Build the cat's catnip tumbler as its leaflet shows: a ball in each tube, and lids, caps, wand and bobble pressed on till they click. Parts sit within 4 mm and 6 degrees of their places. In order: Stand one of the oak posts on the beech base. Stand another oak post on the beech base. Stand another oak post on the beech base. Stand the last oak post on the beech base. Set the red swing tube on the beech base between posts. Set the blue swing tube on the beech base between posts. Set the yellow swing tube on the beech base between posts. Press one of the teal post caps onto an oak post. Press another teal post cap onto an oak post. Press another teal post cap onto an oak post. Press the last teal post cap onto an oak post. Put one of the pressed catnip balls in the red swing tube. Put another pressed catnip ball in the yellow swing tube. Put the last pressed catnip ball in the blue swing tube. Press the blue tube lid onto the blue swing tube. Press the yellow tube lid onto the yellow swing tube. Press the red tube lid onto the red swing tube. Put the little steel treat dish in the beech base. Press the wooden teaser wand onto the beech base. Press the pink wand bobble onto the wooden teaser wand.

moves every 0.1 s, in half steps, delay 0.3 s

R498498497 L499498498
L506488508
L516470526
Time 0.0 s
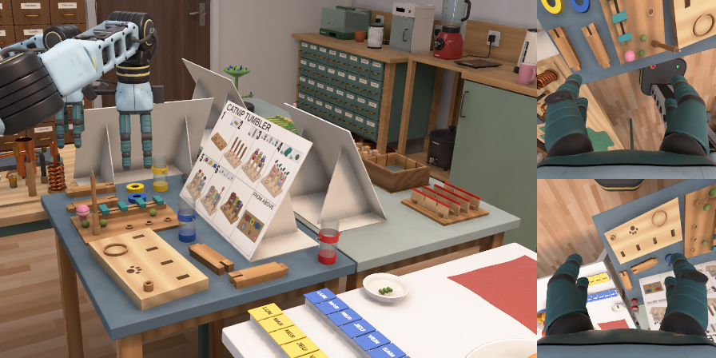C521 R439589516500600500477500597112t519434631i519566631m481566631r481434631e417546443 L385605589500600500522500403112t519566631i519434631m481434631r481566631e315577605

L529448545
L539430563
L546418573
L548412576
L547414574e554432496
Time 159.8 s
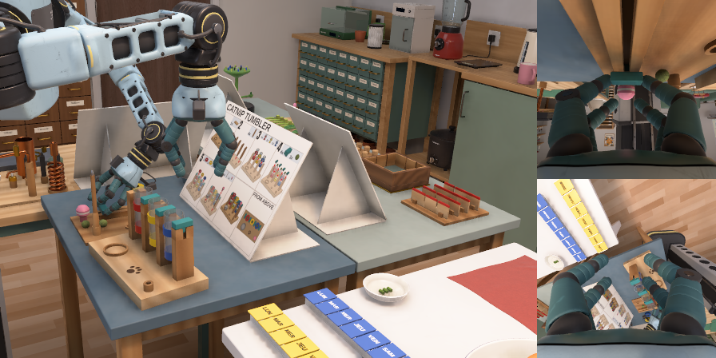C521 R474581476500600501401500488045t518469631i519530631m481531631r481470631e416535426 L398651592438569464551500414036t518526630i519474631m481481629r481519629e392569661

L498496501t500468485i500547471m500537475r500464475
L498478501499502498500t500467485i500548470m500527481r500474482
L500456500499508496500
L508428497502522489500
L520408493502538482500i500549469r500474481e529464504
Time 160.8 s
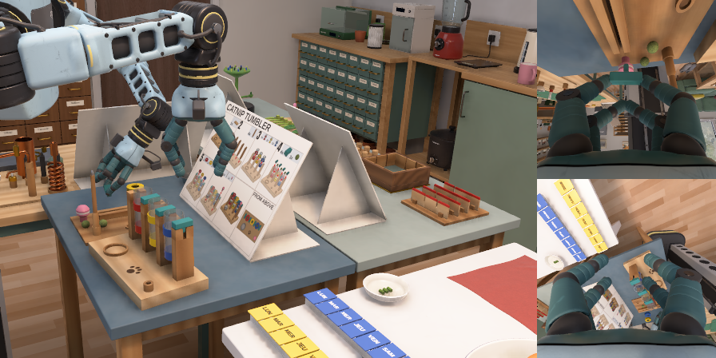C521 R474581476500600501401500488045t518469631i519530631m481531631r481470631e416535426 L402635591440577478530497405033t519524629i519475631m481494625r481504625e395564662

L560440463507574493500
L557444455509572499500e606474396
L554450445510572503500e607452381
L549454434511572509500e605430360
L545460425512570514500e592418342
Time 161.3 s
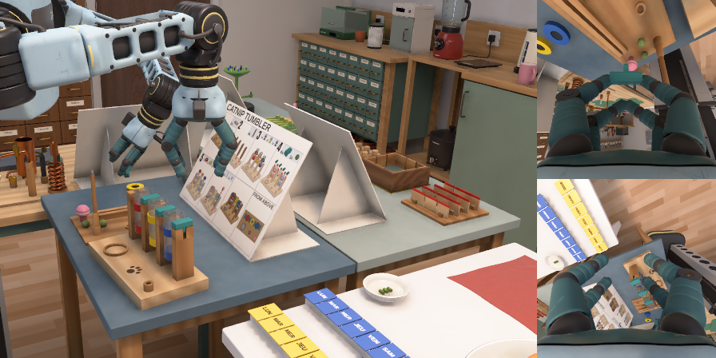C521 R474581476500600501401500488045t518469631i519530631m481531631r481470631e416535426 L414621586445583512479500402033t519524629i519475631m481494625r481504625e414561651

L536466416511566516500e570430331
L529476409513562518500e545444327
L519492416510550518500e523464342
L511510431508538514500e507480371
Re502500503 L505524458e498498413
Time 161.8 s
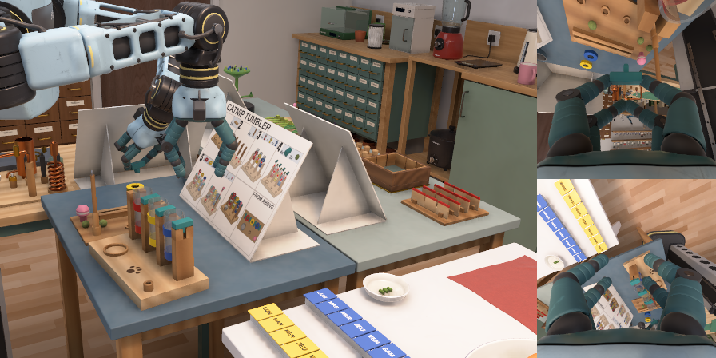C521 R474581476500600501401500488045t518469631i519530631m481531631r481470631e416535426 L424613574451577542438503422033t519524629i519475631m481494625r481504625e434548622

L500530483502512503500t499469486i501548469m500527480
L498524497500504500500
Li501549469
L498506501i501549469
Lt501469486i501549469
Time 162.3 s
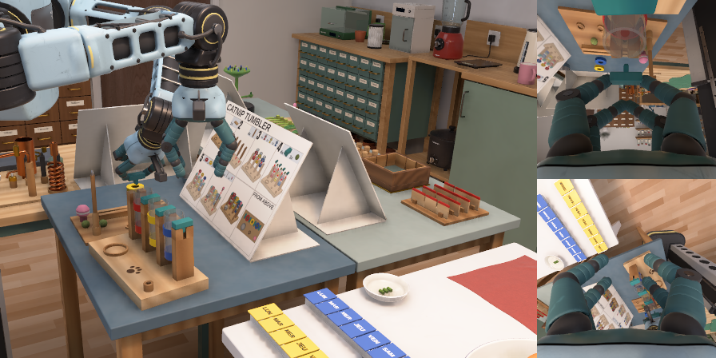C521 R474581476500600501401500488045t518469631i519530631m481531631r481470631e416535426 L427614561457569558420500440033t519524629i519475631m481494625r481504625e436545598

L498500501499500498500i501549469
Li501549469
Li501549469
Li501549469
Li501549469
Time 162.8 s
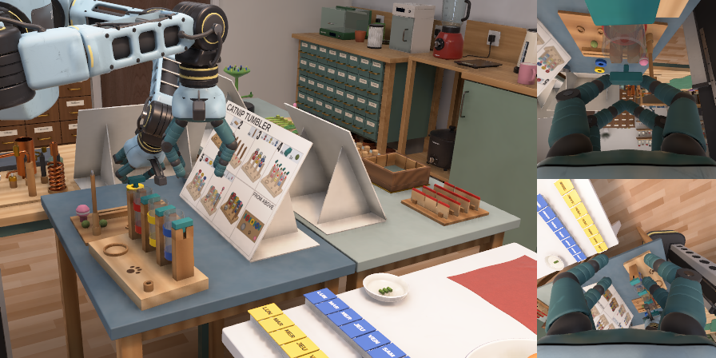C521 R474581476500600501401500488045t518469631i519530631m481531631r481470631e416534426 L427616561457569558419500441033t519524630i519475631m481494625r481504625e436546597

Li501549469
Li501549468
Li501549468
Li502549468
Li502549469
Li502549469
Li502549468
L497500502i502549468
Li502549468
Li502549468
Li502549468
Li502549468
Li502549468
Li502549468
L496502505499500498500i502549468
L496506508495502496500i502549468
L495512511i502549468
L496516508i502549468
L496520505497500500500i502549468
L497520502i502549468
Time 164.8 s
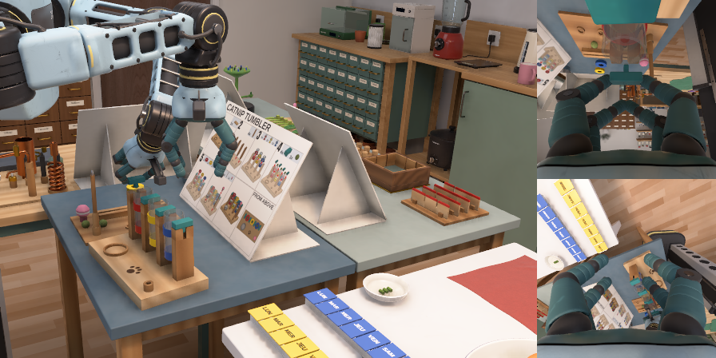C521 R474581476500600501401500488045t518469631i519530631m481531631r481470631e416534426 L427617561458570558419500441033t519524630i519475631m481494625r481504625e436545598

L498520501i502549468
L498518501i502549468
L498516501i503549468
L497514502i503549468
L497514502499500498500i503548468
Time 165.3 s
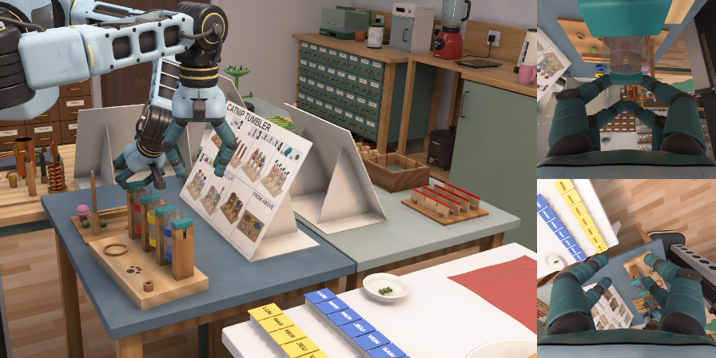C521 R474581476500600501401500488045t518469631i519530631m481531631r481470631e416534426 L427621562459572556419500441033t519524630i519475631m481494625r481504625e436547599

L497514502i503549468
Lt500468485i500548470
hold
hold
hold
